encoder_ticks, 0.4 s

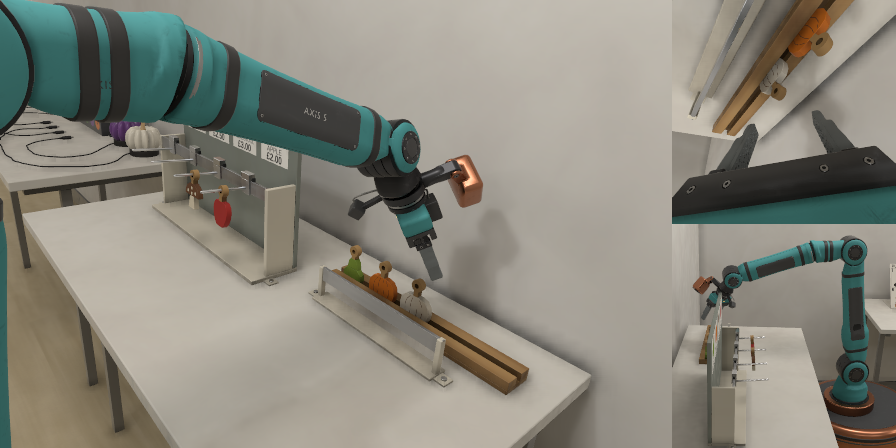R joints 15 2 106 -15 46 51, 730 -217 902, 38 -29 -88, 81 57 15, 76. Camera -36 -448 1271, 81 45 -38, 50 -86 7
2213,2072,3259,1873,2569,2624,76

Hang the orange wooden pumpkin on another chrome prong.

2174,2048,3309,1835,2448,2505,76
